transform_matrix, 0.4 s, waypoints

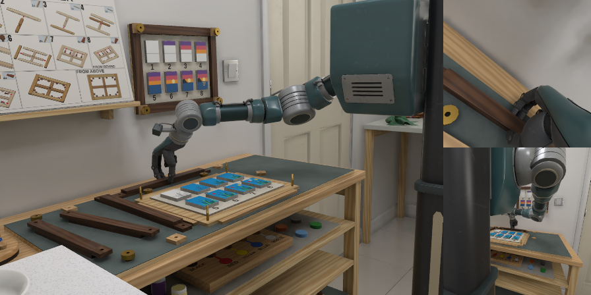R 655 135 31, 0 -1 -100, 100 2 0, 24, tips 15 27 124, 24 65 125, 6 65 125, -10 40 65, -21 39 59. Base. Camera -322 891 357, 68 -70 -19, -72 -69 -4
matrix: -0.024 1.000 -0.001 0.655 1.000 0.024 -0.008 0.135 -0.008 -0.001 -1.000 0.031; gripper: 0.024; thumb: 0.015 0.027 0.124; index: 0.024 0.065 0.125; middle: 0.006 0.065 0.125; ring: -0.010 0.040 0.065; little: -0.021 0.039 0.059
base: 0.000 0.000 0.000

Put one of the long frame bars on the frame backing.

matrix: -0.015 1.000 -0.001 0.656 1.000 0.015 0.001 0.135 0.001 -0.001 -1.000 0.039; gripper: 0.007; thumb: 0.019 0.063 0.109; index: 0.021 0.048 0.119; middle: 0.005 0.047 0.117; ring: -0.010 0.040 0.061; little: -0.020 0.039 0.055
base: 0.000 0.000 -0.001
